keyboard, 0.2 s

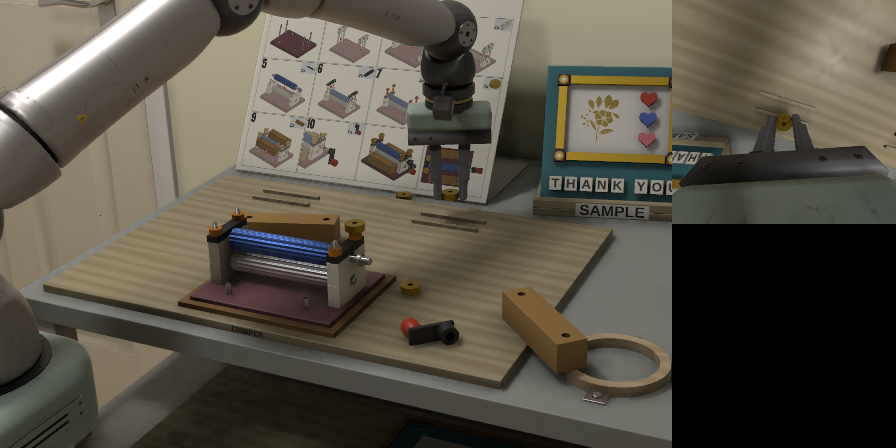R 131 551 1445, 1 100 1, -100 1 9, 23. Camera 611, -2 38 92, 100 5 0

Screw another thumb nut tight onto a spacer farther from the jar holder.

> a41 r12 s22 q21 x5
